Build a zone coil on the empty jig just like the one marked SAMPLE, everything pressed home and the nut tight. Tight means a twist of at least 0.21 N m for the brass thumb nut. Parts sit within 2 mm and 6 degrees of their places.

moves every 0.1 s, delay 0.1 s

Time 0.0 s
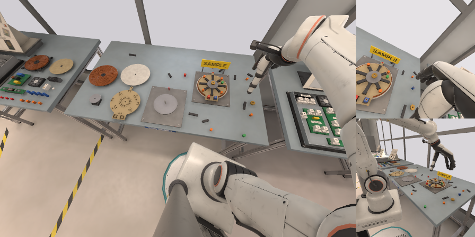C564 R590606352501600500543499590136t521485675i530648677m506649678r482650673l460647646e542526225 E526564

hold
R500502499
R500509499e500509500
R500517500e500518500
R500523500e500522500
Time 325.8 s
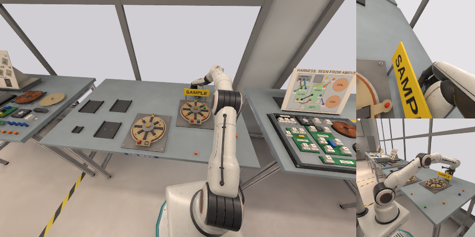C547 R536656459500600501437500578000t524549654i528580656m509562596r486557586l470557577e546576336 E492547

Rm500500496r500501496l500501497
R500497499m500500496r500501496l500501497
R500493499
R499482498m500501497r499502498l500501498
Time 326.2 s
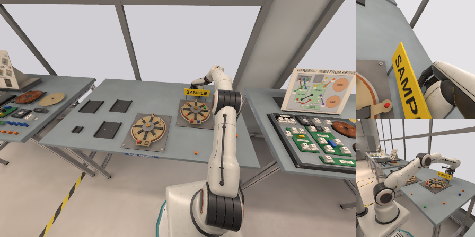C547 R536655459500600501437500578000t524549654i528580656m509562591r486558581l469558574e546576336 E492547

R498469498
R497454497m500502499r500502499
R496445494500499500500
R492444489
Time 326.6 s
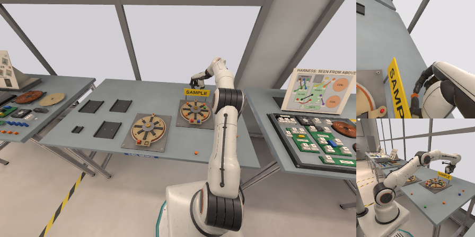C547 R535637458500600501437499577001t524549654i528580656m509564589r486560580l469559572e545571333 E492547

R485450482499498500500
R475463471499497500500
R466474462499496500500
R462486456499496500500
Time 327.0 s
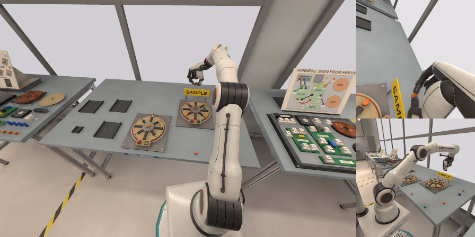C547 R527622449500600501434499575001t524549654i528580656m509564589r486560580l469559572e542562326 E492547

R461496455499496500500
R461505455499495500500t503514494r499501499
R460509454499495500500
R461512454499495500500
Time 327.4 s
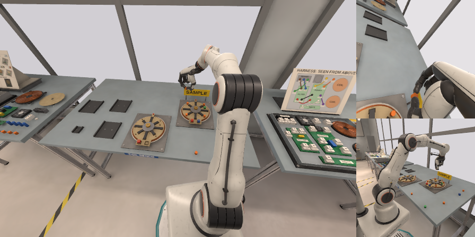C547 R509622428501600501429499571001t525549654i528580656m509564589r486561579l469559572e534544305 E492547

R461514455499495500500
R462516456499496501500
R462518456499496501500
R463519457499496500500
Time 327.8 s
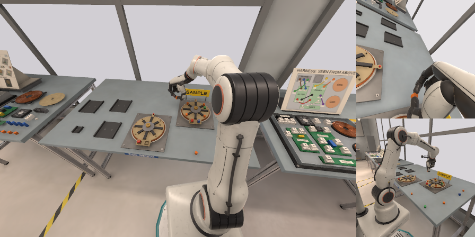C547 R492629409500600501425499566001t525549654i528580656m509564589r485561579l469559572e531537291 E492547

R463520457499496500500
R464521457499495501500
R465523459500495501500
R469523464500496501500
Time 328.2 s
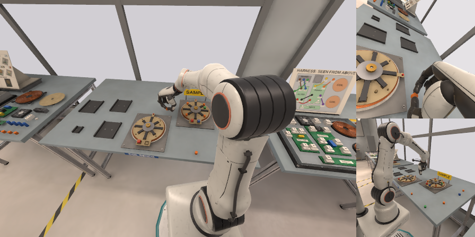C547 R476639391501600501421500561001t525549654i528580656m509564589r485561579l469559572e528534282 E492547

R475521470
R484516479499498501500
R492511488t504514494
R497505496
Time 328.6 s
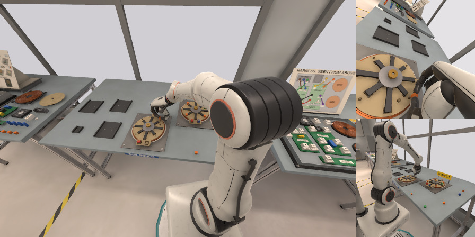C547 R468647381500600501419500559001t525549654i528580656m509564589r485561579l469559572e527534280 E492547

hold
hold
R501499499
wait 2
R502499499
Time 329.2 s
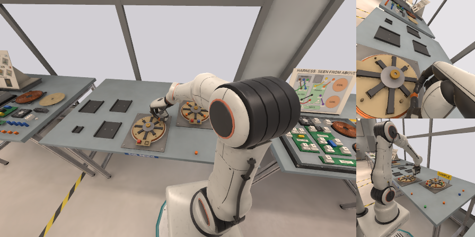C547 R468647381500600501419499559002t526549654i528580656m509564589r485561579l469559572e527534280 E492547

hold
hold
hold
R502500501
R502501502
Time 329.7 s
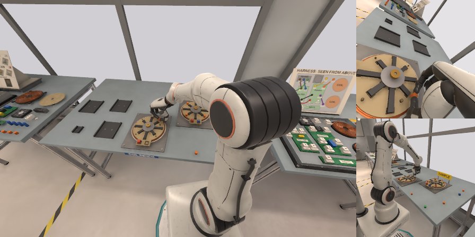C547 R468647381500600501419499559001t526549654i528580656m509564589r485561579l469559572e527534280 E492547

R502502502
R501504500
R501505500
R501505499501500500500
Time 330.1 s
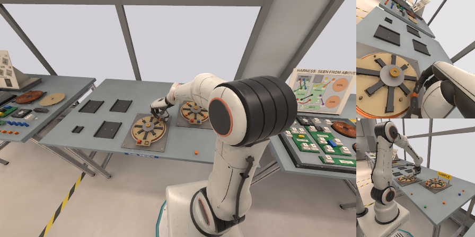C547 R468649382500600501419500558002t526549654i528580656m509564589r485561579l469559572e527534282 E492547

R501504499
R501504499
hold
R501502500
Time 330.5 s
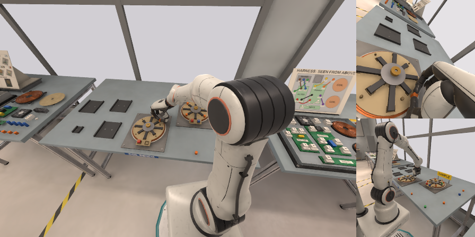C547 R468651382500600501419499558001t527549654i528580656m509564589r485561579l469559572e527534282 E492547

R501501500
R501499500
R501498500
R501497500
hold
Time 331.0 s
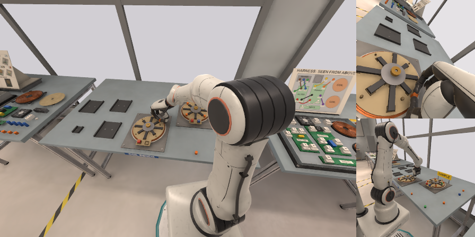C547 R468650382500600501419499558002t527549654i528580656m509564589r485561579l469559572e527534282 E492547

hold
Rt501511495i500490495
Rt501504499i500497499
Rt500499500i501500500
R501498500t500499500i501501500
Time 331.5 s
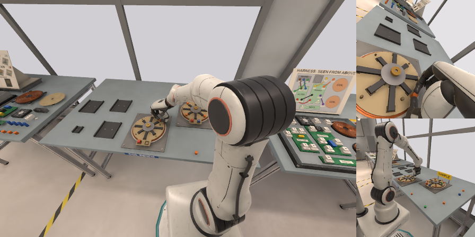C547 R468650382500600502419499558003t527548655i527581657m509564589r485561579l469559572e527534281 E492547

R501496500t500499499i500502499
R501493499t500498499i500502499
R501490499t500495500i499507499m500499502r500499502l500499502
R502487497500499500500t499493500i498510500m500499508
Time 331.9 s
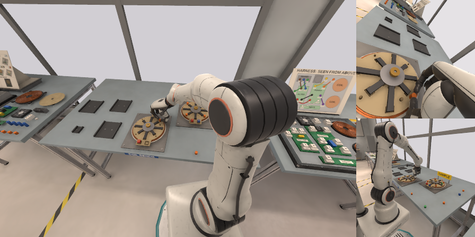C547 R469648382500600502419499558007t527546654i528583656m509564589r485561579l469559572e527534280 E492547

R510484489500496500500t498496501i497508501m500497510r500497508l501497507
R521483479500492500500m499499510r500498506l501499504
R532486467500487500500m499500507l502497505
R540489458499484500500t499500500m500501505r500500503l501498504
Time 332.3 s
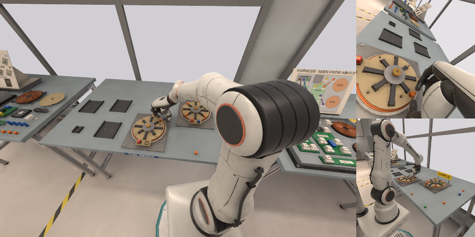C547 R475642376500600503414498551015t525540655i525592657m509561601r486558587l469557578e531532271 E492547

R544493454498482499500m500500503l501498504
R546497452498481499500r500500503
R545501453498482499500r500500503l501501502
R544504454497482499500r500500503
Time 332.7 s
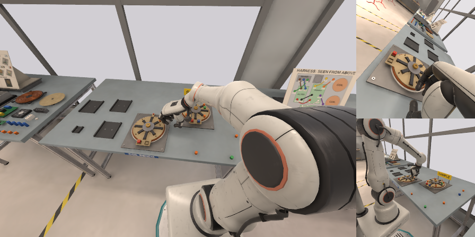C547 R493639356499600504404498527015t524540655i525593657m509562605r486558590l470554583e534532256 E492547

R544507453497481498500r500500503l500501502
R545510453497481498500
R543514456496483498500
R539516459496484498500
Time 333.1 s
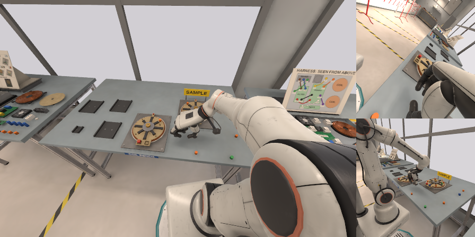C547 R512643337498600505400498500015t524540655i525593657m509562605r486558594l470555585e531532249 E492547

R529514470496487498500
R518510481497492498500
R509506491497496498500
R503502497
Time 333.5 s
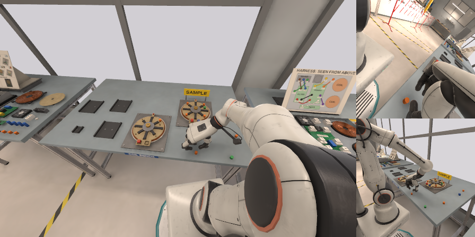C547 R523648326499600503401499485015t524540655i525593657m509562605r486558594l470555585e530532249 E492547

hold
hold
hold
hold
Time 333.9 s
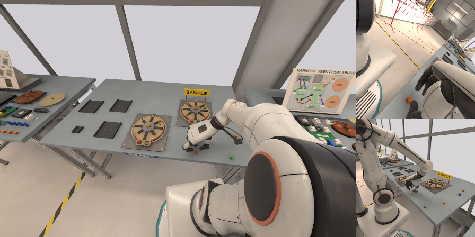C547 R523648325500600502401500484015t524540655i525593657m509562605r486558594l470555585e531532250 E492547

R501501500
hold
hold
hold
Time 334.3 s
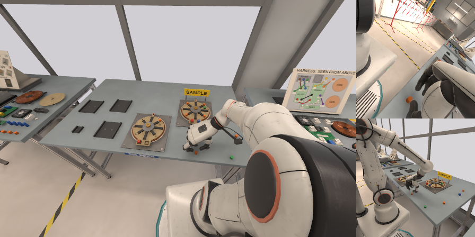C547 R524649325500600501401500484015t524540655i525593657m509562605r486558594l470555585e531532250 E492547

R500504500
R500510500
R500512500499500499500
R501510500
R501509500500500500500
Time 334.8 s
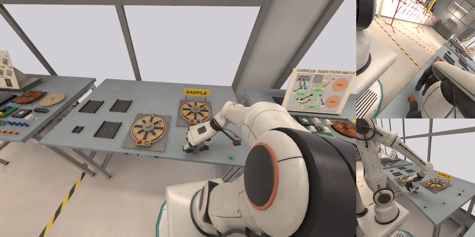C547 R524653325501600500401501484015t524540655i525593657m509562605r486558594l470555585e532532253 E492547

R501509500
R500507500
R500506499
hold
